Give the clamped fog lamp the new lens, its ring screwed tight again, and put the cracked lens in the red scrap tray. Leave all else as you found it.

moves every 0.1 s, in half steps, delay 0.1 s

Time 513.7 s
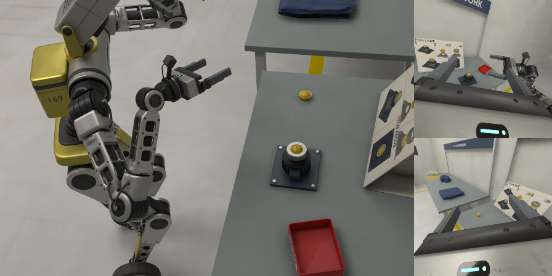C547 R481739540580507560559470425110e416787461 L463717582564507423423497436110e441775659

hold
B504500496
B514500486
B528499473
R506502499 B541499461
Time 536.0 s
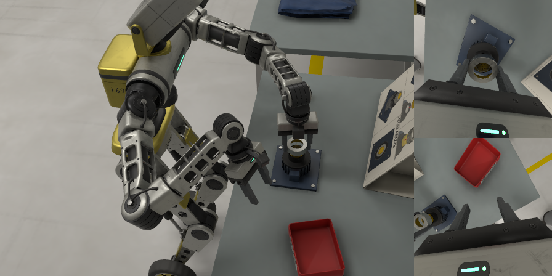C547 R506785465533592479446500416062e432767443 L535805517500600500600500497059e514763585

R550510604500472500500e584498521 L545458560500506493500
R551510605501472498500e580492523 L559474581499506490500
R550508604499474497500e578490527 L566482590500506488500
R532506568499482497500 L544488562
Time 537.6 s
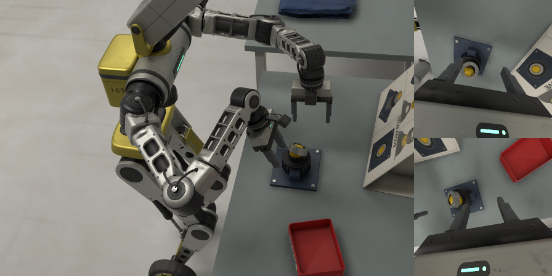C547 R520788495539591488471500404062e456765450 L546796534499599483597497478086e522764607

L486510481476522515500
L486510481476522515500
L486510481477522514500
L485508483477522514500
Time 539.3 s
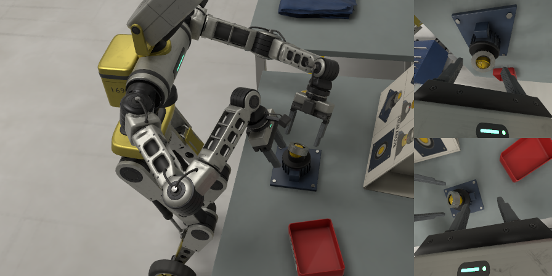C547 R520788495539591488471500404062e456765450 L538804522464579451582501442073e520779608

L488526482
L489524484
L492520487
L492516490
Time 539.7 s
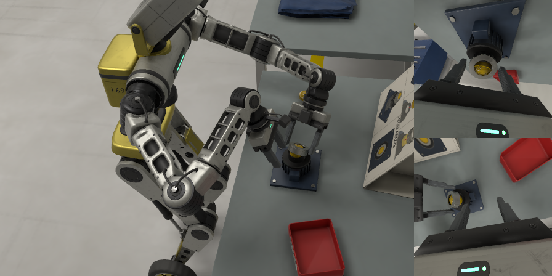C547 R520788495539591488471500404062e456765450 L535809518464579450582501442072e518782606

hold
hold
L500500500500500500476
hold
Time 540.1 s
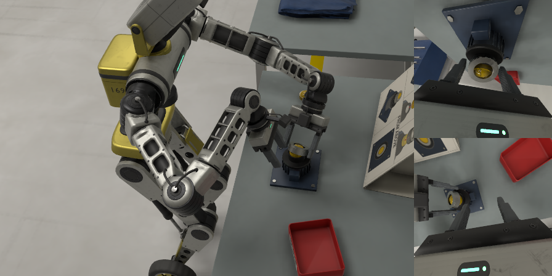C547 R520788495539591488471500404062e456765450 L534811517464579450582500442058e518783605

hold
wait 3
L504478505
L508454510
L512438515499500497500
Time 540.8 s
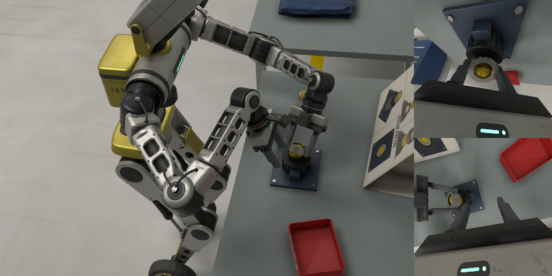C547 R520788495539591488471500404062e456765450 L535808518464579450582501442057e518780606

R501500506 L515438521502502494500
R513502528500494500500 L532452547508502488500
R526506552500486500500 L551470571512504482500
R537508579498478499500 L563482586514504475500
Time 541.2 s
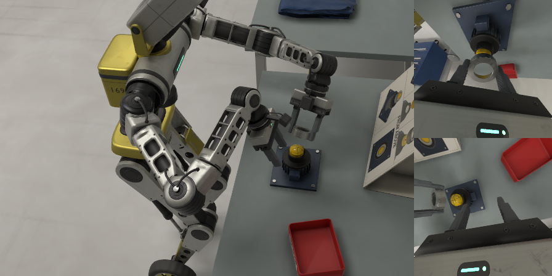C547 R522788499539591490474501404062e461766453 L540797526469583453581497441057e522773611

R546514591499474497500 L565484587515504474500e512476544
R547536575499474497500 L565482587516504475500
R542558546499476497500 L565482587516506475500
R530564520499480497500 L565482587515506474500
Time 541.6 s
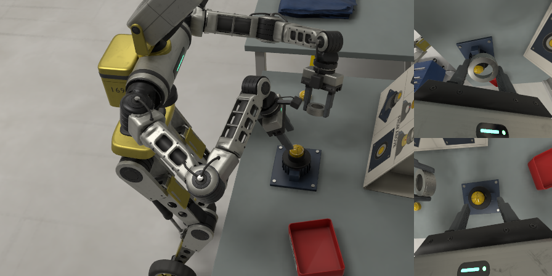C547 R530792514541591495489500401062e471768460 L553793542482591462578489439057e524769618

R520558506501486498500 L564482589515504474500
R512550500 L564480589515504474500
R507540500500498500500 L563480586515504474500
R503526499 L565482587516504475500
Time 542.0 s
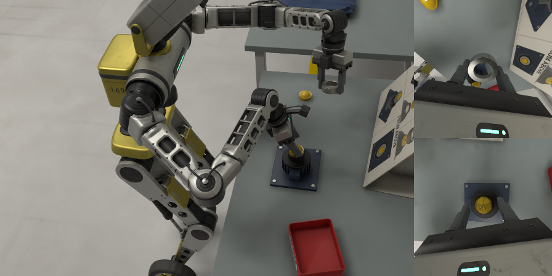C547 R535806517542591500500500400062e470775462 L568789564502596474572481433057e524762631

R501514498 L565480587516504475500
L565480587514504475500
L565478587514504475500
L563478586515504474500
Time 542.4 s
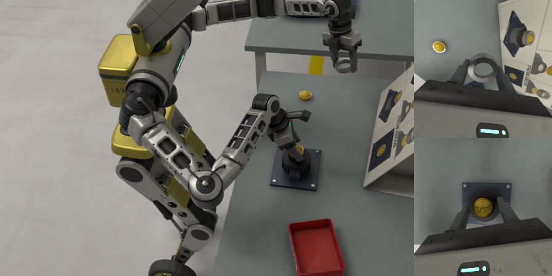C547 R536809517542591500500500400062e470776462 L581785581517597483567476429057e524758637

R500500500 L561478582515504474500
L551482571511504479500
L541486555510502485500
L528492535507502490500
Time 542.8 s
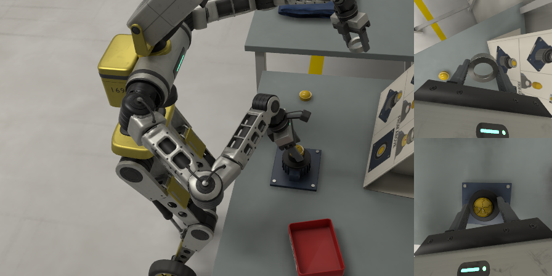C547 R536808517542591500500500400062e470776462 L595780600535593492559472424057e522755645

L516494520504500493500
hold
hold
hold
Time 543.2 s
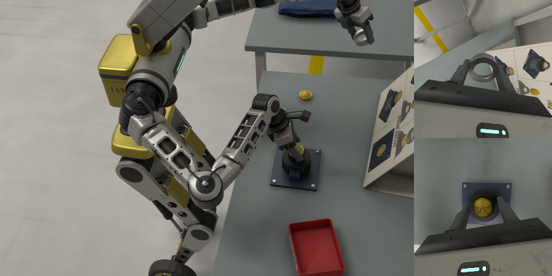C547 R536809517542591500500500400062e470776462 L598779604539592495558472423057e522754646

hold
R501500503 L500500500
R501500503500500500470
hold
hold
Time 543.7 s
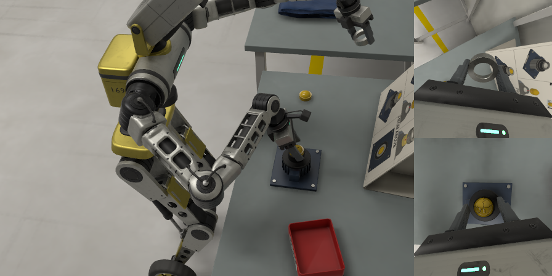C547 R536809517542591500500500400062e470776462 L598779604538592495558472423057e522754646

hold
R499500502
hold
R500496500
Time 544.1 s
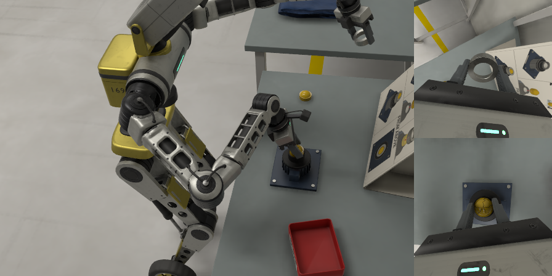C547 R536809517542591500500500400040e470776462 L598779604538592495558472423057e522754646

R499476497
R500456486501500498490
R504462450500508500500
R505480415500518500500
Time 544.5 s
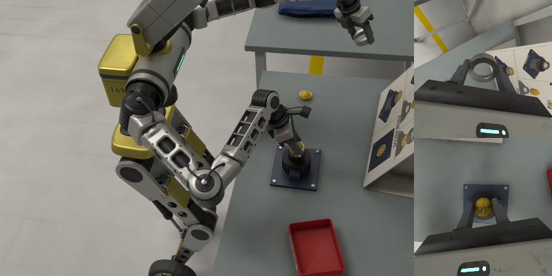C547 R536803515543590500500500400040e470774461 L598779604538592495558472423057e522754646

R506494395500522500500
R508500388498522499500
R508502384498522499500
R508504384498524499500
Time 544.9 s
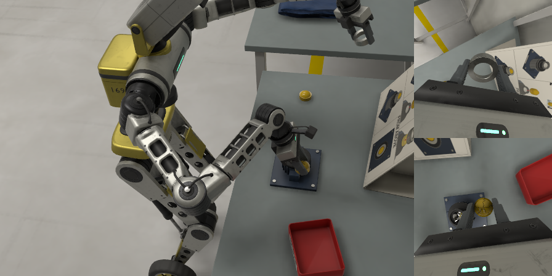C547 R538801492542590493484500401040e461771454 L598779604538592495558472423057e522754646

R506504385500524500500
R507502386501522498500
R507502386499522497500
R507504386498522499500
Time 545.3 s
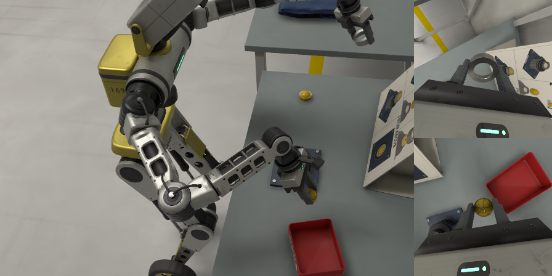C547 R539802467541590486467501406040e452770449 L598779604538592495558472423057e522754646

R507510390498524499500
R504516398498524499500
R503532428498520499500
R502544463500516500500
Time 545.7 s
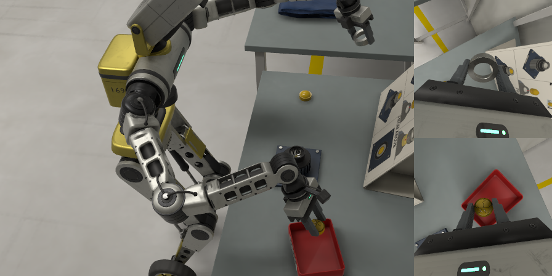C547 R541805444538590479451500413040e449769448 L598779604538592495558472423057e522754646

R502538489500510500500
R499520497
hold
hold
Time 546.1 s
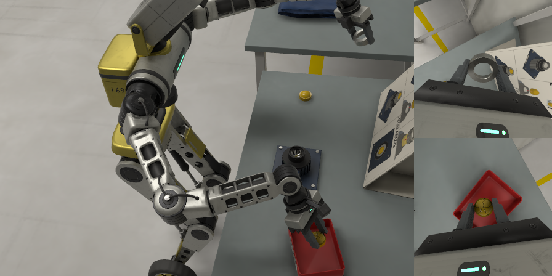C547 R541812441537590477446500416040e449771448 L598779604538592495558472423057e522754646

R501500503
hold
hold
hold
R498518499
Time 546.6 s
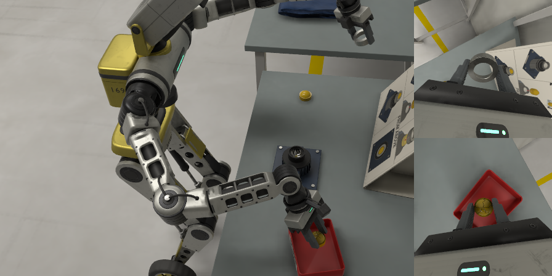C547 R541812442537590477446500416040e449772448 L598779604538592495558472423057e522754646

R497538501
R497548501
R496546502e496508500
R496540502
